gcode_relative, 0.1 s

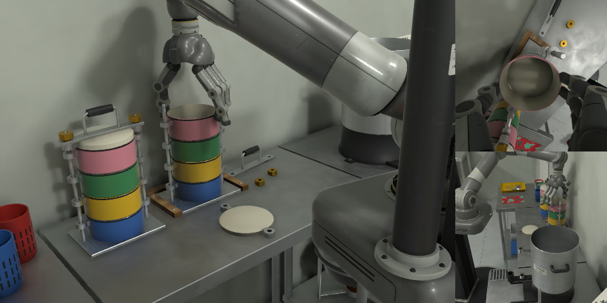R 589 204 221, -1 0 -100, -72 -69 1, 112, tips 0 -71 176, 30 60 178, 0 64 178, -30 95 176. Camera -450 570 559, 85 -37 -38, -41 -91 -4

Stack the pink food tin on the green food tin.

G91 G1 X-0.8 Y-0.1 Z-0.7 A0.0 B0.0 C0.0 S97.0
M100 (thumb) 0.0 -3.6 0.0
M100 (index) 0.0 1.0 0.0
M100 (middle) 0.0 6.5 0.0
